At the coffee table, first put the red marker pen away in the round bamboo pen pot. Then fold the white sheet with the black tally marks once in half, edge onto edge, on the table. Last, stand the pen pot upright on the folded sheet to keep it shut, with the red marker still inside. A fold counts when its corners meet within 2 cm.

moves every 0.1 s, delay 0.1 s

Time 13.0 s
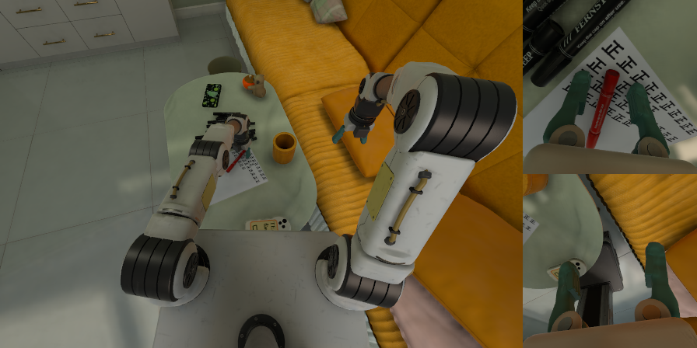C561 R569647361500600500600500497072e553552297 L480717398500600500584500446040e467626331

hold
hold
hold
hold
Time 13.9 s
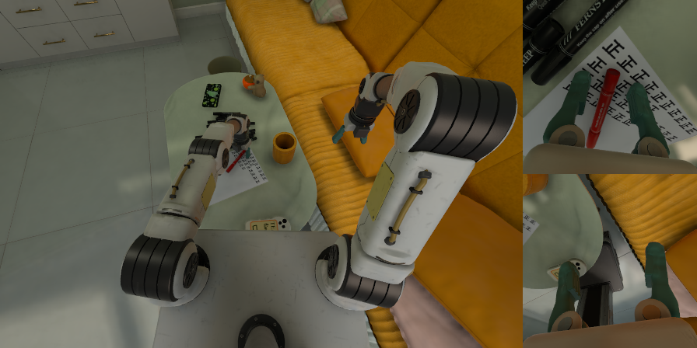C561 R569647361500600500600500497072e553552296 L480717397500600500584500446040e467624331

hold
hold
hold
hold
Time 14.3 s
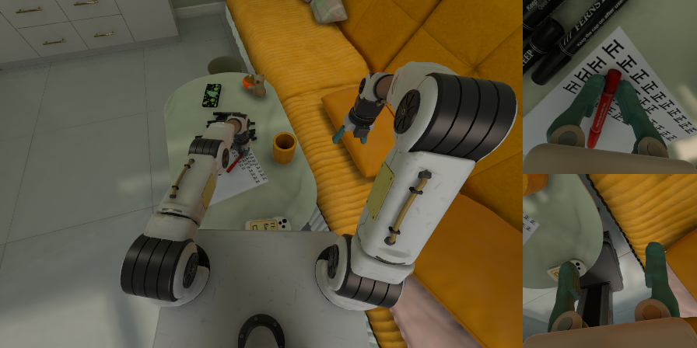C561 R569647361500600500600500497072e553552296 L480717397500600500584500446012e467624331

hold
L500497499
L500490499
L499482499
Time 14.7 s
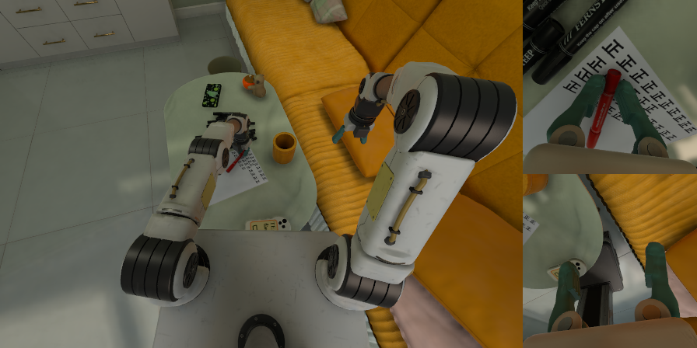C561 R569647361500600500600500497072e553552296 L480715397500600500584500446012e467621331

L499472499
L500465499
L500469499
L499478499
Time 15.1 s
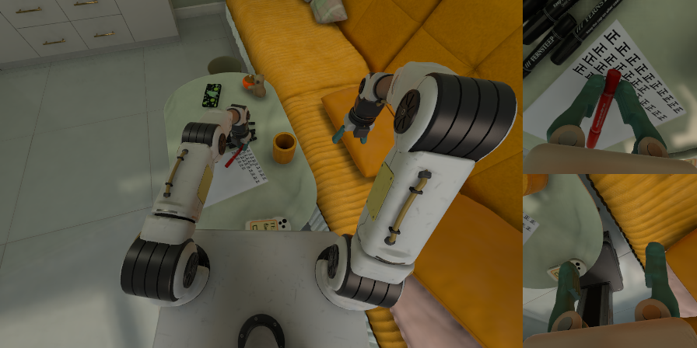C561 R569647361500600500600500497072e553552296 L480703397500600500584500446012e467608332

L499488499
L500495499
hold
hold
hold
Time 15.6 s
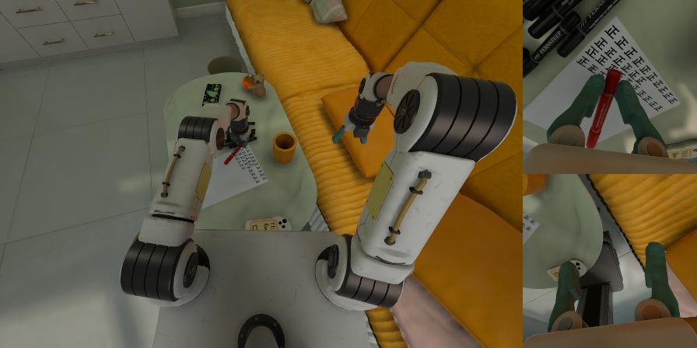C561 R569647361500600500600500497072e553552296 L480700397500600500584500446012e467605332

hold
hold
L499498499
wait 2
L500499499
hold
L503496499502499499500
L507490500505498498500
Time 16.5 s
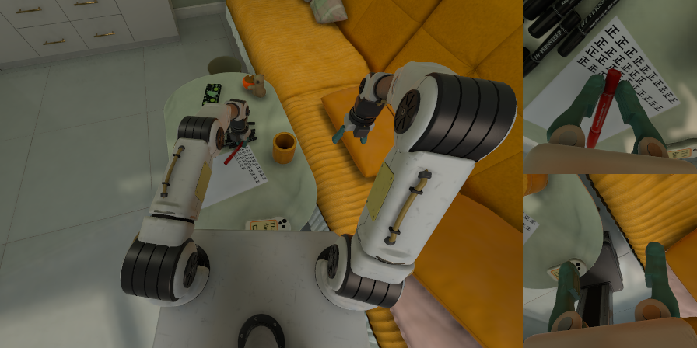C561 R569647361500600500600500497072e553552296 L480700397500600500584500446012e467604332

L513481502510496497500
L521471503516494495500
L527463504520492494500
L530459504523491493500
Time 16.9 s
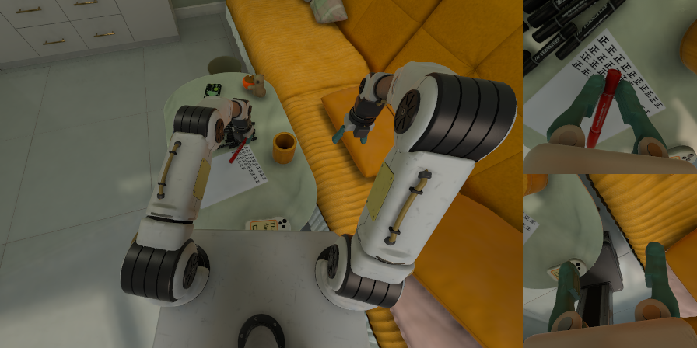C561 R569647360500600500600500497072e553552296 L486693398504599514587503451012e468593330

L532459505524491493500
L532462505525490493500
L532467504524490493500
L532471504524490493500
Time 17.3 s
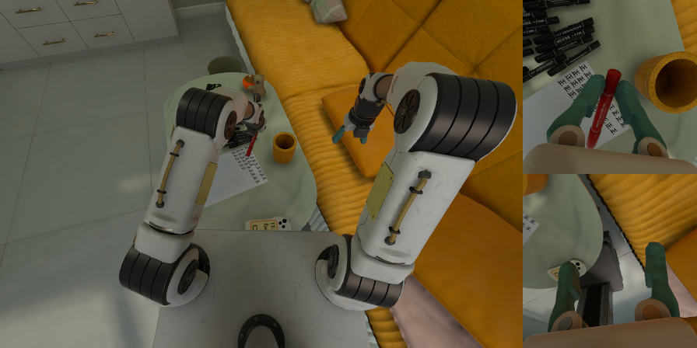C561 R569647361500600500600500497072e553552296 L501674400510585552595508469012e483576316

L532474505525490493500
L532477505526490493500
L530480505526490493500
L529482504525490494500
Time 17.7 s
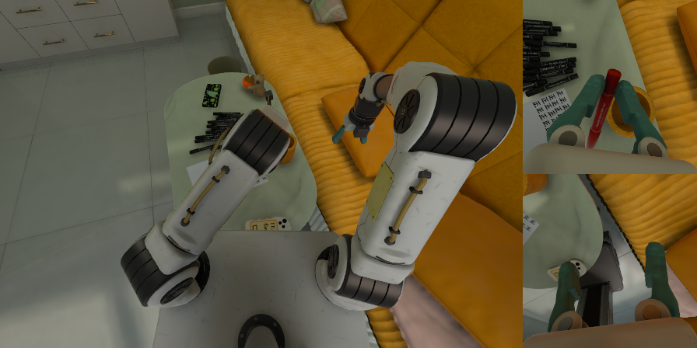C561 R569647361500600500600500497072e553552296 L514664402508560579599505485012e507583300

L526484503521492495500
L520488501516495496500
L512494500510497498500
hold
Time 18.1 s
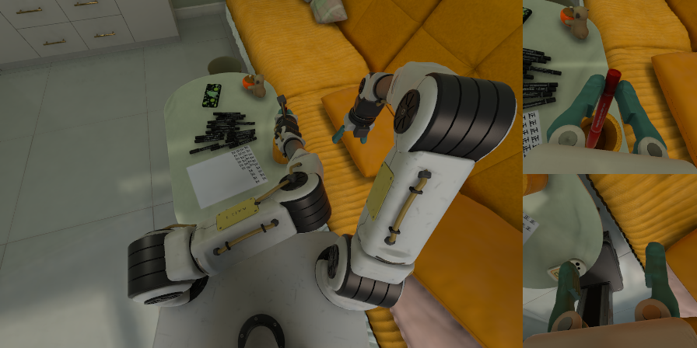C561 R569647361500600500600500497072e553552297 L524658404503536593600500496012e519602286

hold
L499500499500500500500
hold
Le499498503
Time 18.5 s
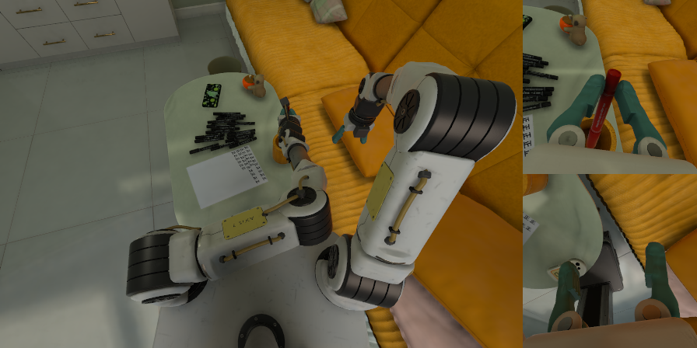C561 R569647361500600500600500497072e553552297 L525658403503534594600500497012e520603286

L499500500e498496504
Le497493506
L500505499
L499513498
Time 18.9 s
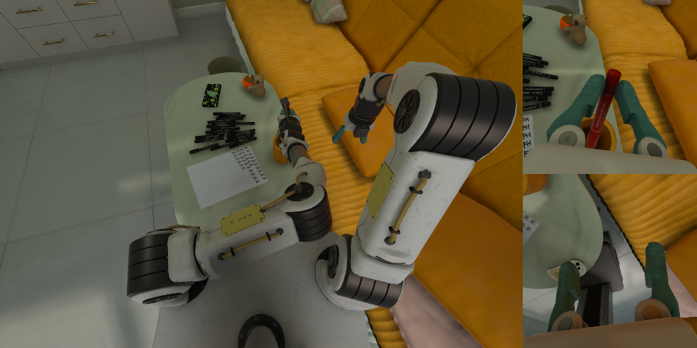C561 R569647361500600500600500498072e553552297 L525659404503534594600500497012e519602287

L499524497
L499532496
L499535495
L499535495
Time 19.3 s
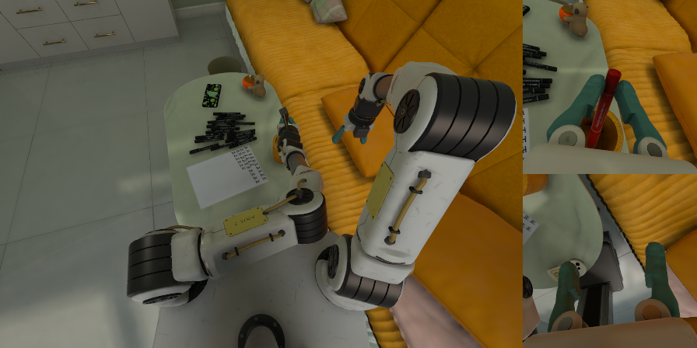C561 R569647361500600500600500497072e553552297 L525672402502534594600500497012e520612287

L499529496
L500521497
L500515497e498511502
L499511497500500500524e498505504
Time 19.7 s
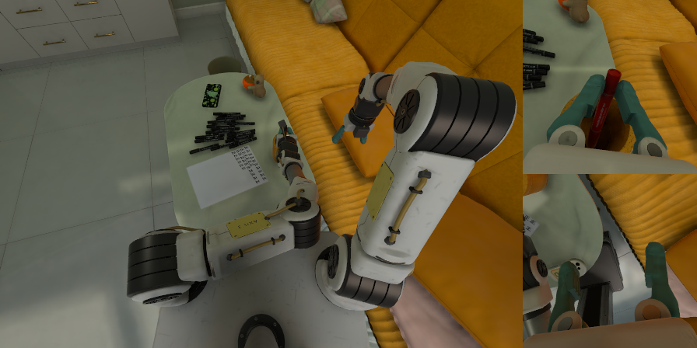C561 R569647361500600500600500497072e553552297 L525682401502534594600500497012e519620288

L500506499e498501505
L500502499e499501502
hold
L499499499
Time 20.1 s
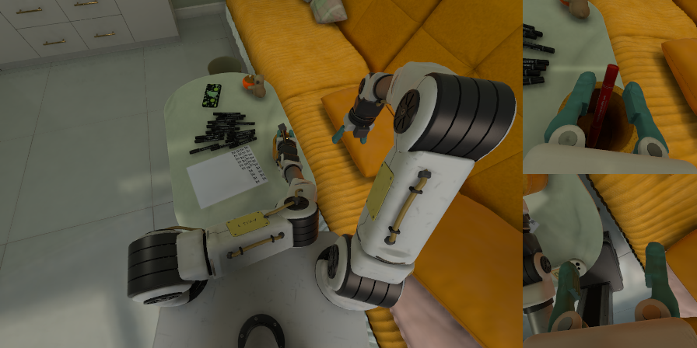C561 R569648361500600500600500497072e553552297 L525684401502534594600500497036e519621288

hold
hold
hold
L499492490
L497486480499499500536e507478488
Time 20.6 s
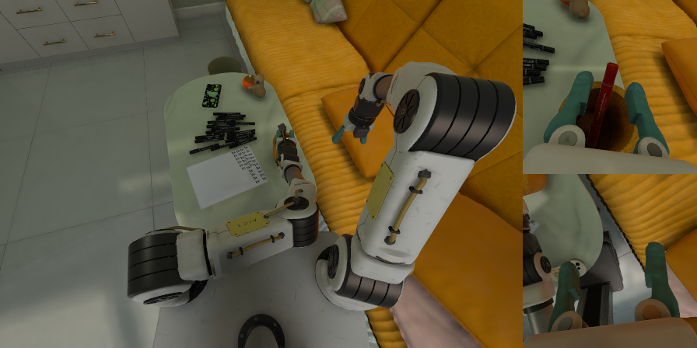C561 R569648361500600500600500497072e553552297 L525685401502534594600500497036e519621288

Re501501500 L485486473493497498500e504455495
L471492470485495496500e495439508
L459501474477493495500
L452510480473491495500
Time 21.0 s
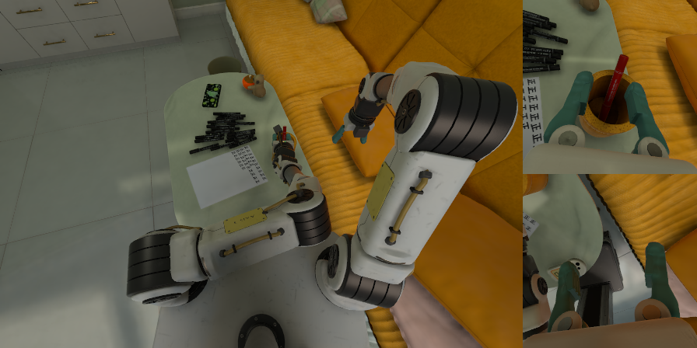C561 R568647361500600500600500498072e553552297 L516680389499548588600497502039e517597290

L450513483472490494500
L451513483472491494500
L451513483471491494500
L450515482471491493500
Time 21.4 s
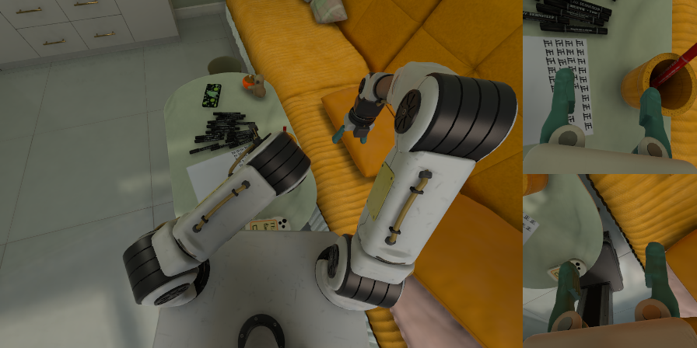C561 R569647361500600500600500497072e553552296 L496686382494579562598493518072e498579308

L450518482471491493500
L451520483472491494500
L454520483473491494500
L458520484476492494500
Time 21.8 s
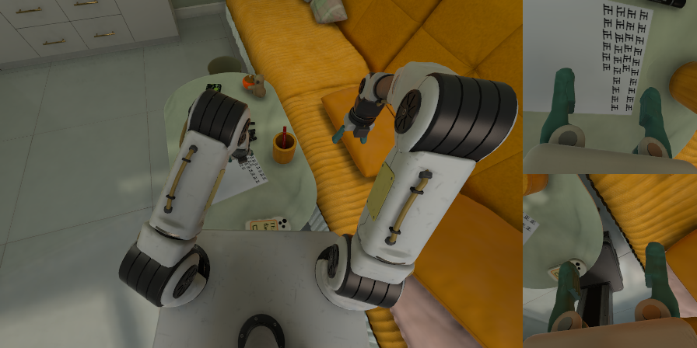C561 R569647361500600500600500498072e553552296 L478693376495596529595495532072e480577319

L468515488482494496500
L479510492488496497500
L490505495494498499500
hold
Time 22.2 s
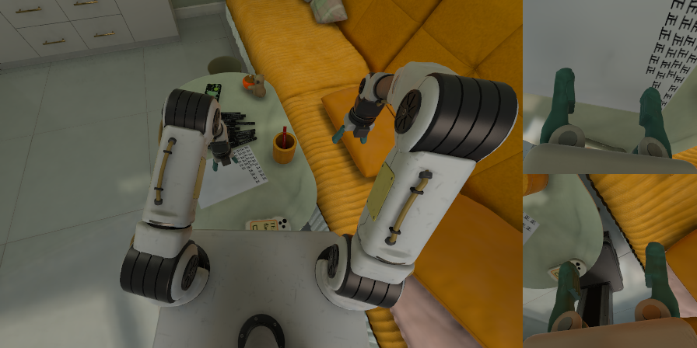C561 R569647361500600500600500498072e554552296 L464700371500600501591500542072e467583326

hold
L500499500500500500500
hold
L499500499
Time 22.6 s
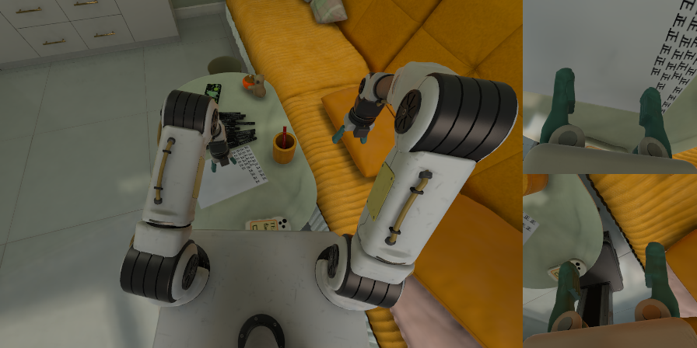C561 R569647361500600500600500497072e553552296 L463701371500600500591500542072e467584327

L499506500
L500515500
L501524500
L501530500
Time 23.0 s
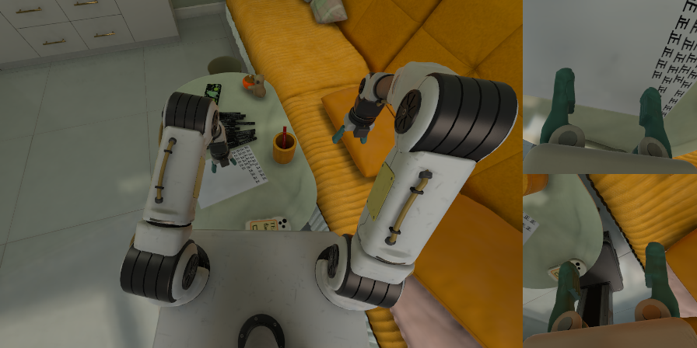C561 R569647361500600500600500497072e553552296 L463705371500600500591500542072e467589329

L500528500
L500522500
L500514499
L500508499
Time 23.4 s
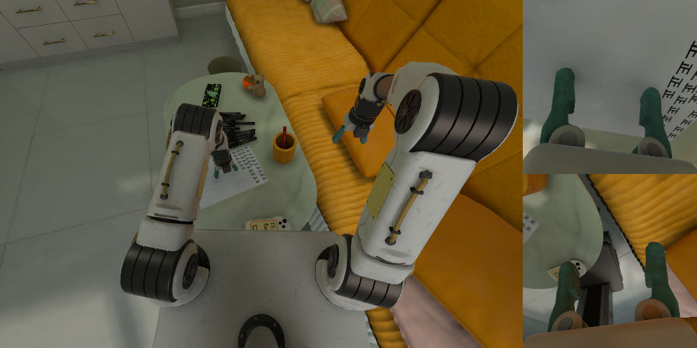C561 R569647361500600500600500497072e553552296 L464717371500600500591500542072e467597331

L500503500
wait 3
L499501499
hold
hold
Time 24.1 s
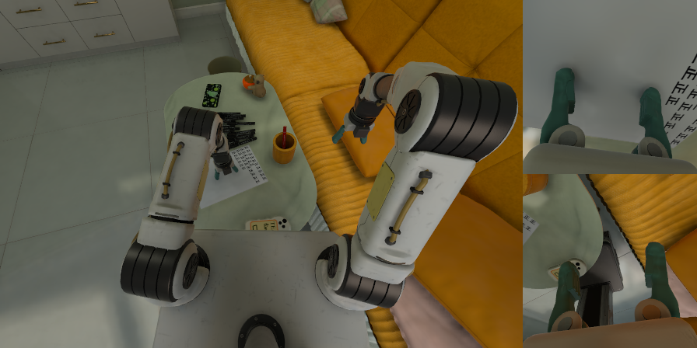C561 R569647361500600500600500497072e553552297 L464718371500600500591500542072e467598332

L500502499
hold
L499502499500500500492
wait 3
L500502499
hold
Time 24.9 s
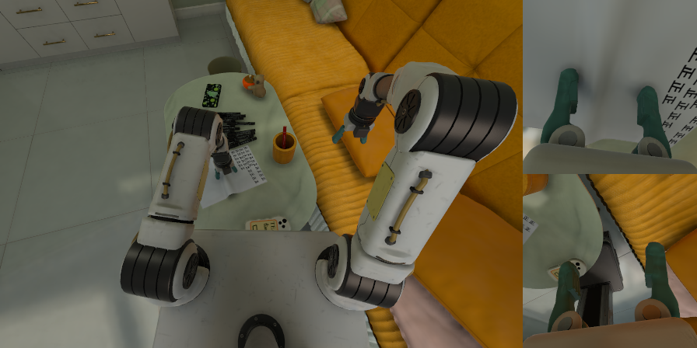C561 R569647361500600500600500497072e553552297 L463718371500600500591500542065e467598332

L500502499500500500494
hold
L500502498499500500492
hold
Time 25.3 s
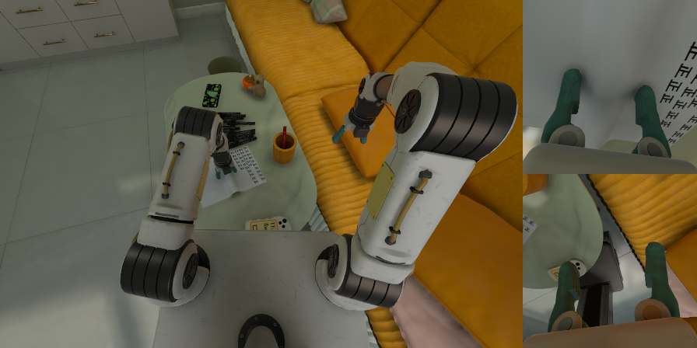C561 R569647361500600500600500497072e553552297 L464717372500600500591500542055e467598331

hold
hold
L499502498500500500490
L499502498500500500490
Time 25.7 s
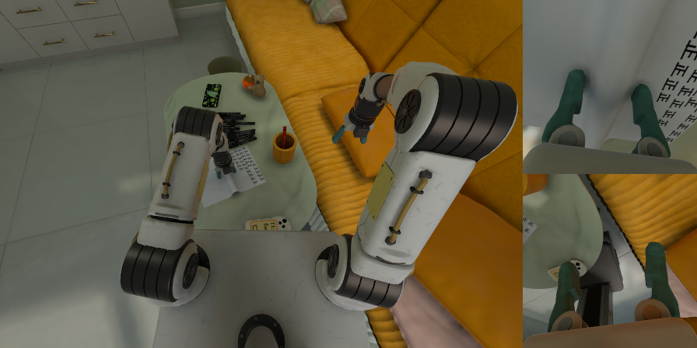C561 R569647361500600500600500497072e553552297 L463717371500600500591500542042e466598331

L500503499500500500490
L500503499500500500490
L500503499500500500490
hold
hold
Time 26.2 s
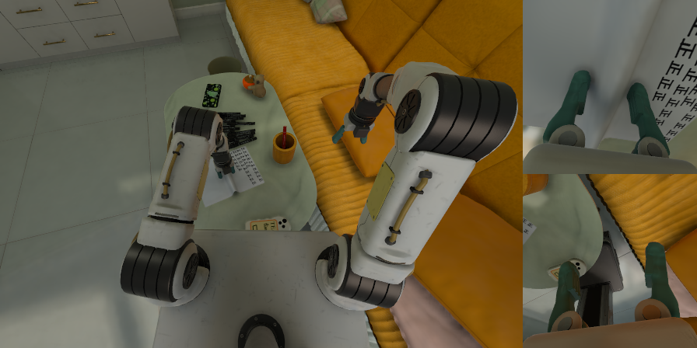C561 R569647361500600500600500497072e553552297 L464717372500600500591500542032e467598331

L499503498500500500490
L499503498500500500490
L500503498500500500490
hold
L500502499499500500490
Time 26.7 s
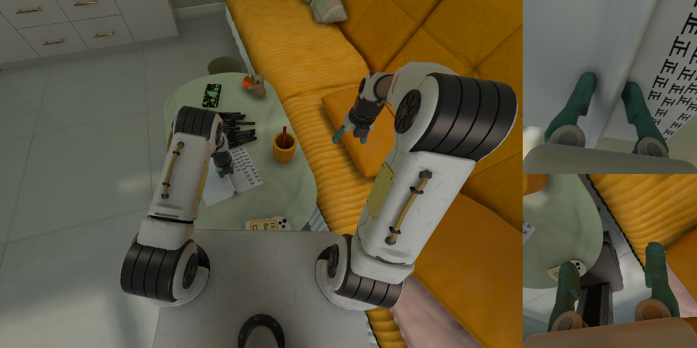C561 R569647361500600500600500497072e553552297 L464717371500600501591500542022e467598331

L499502499499500500490
L499502499500500500491
L499502499500500500494
hold
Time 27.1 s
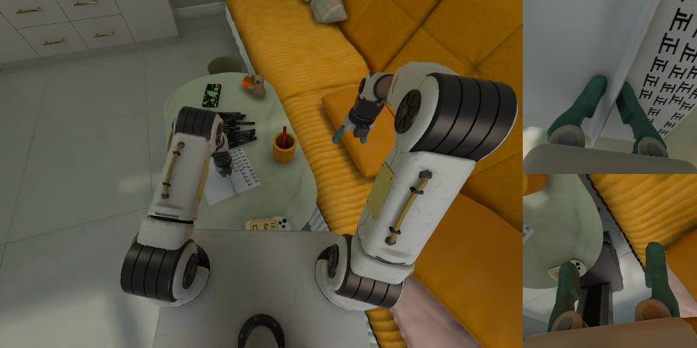C561 R569647361500600500600500497072e553552296 L463718371500600500591500542003e467598331

L500501499500500500495
hold
hold
hold
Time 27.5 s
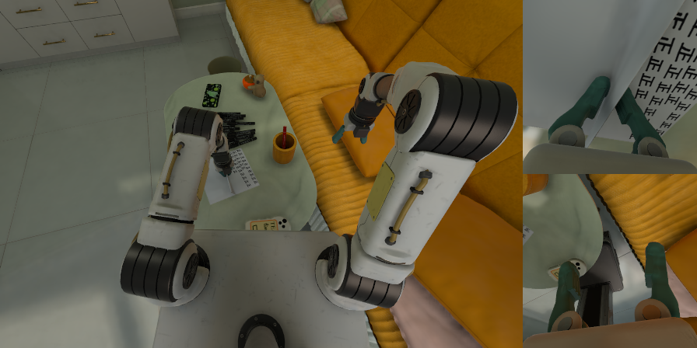C561 R569647361500600500600500497072e553552296 L464718371500600500591500542002e467598331

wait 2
L500496499501500499500
L500488499502501496500
L500477499504501492500
L501466499505500488500
